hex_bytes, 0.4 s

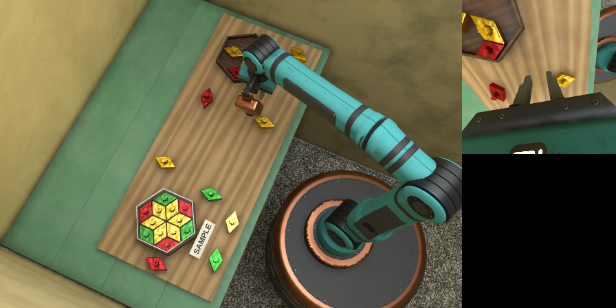R 100 1311 676, 0 100 1, 90 1 -44, 30. Camera 1403, 2 94 34, 100 -2 0

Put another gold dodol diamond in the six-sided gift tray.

6229F685E7EC806845BB3
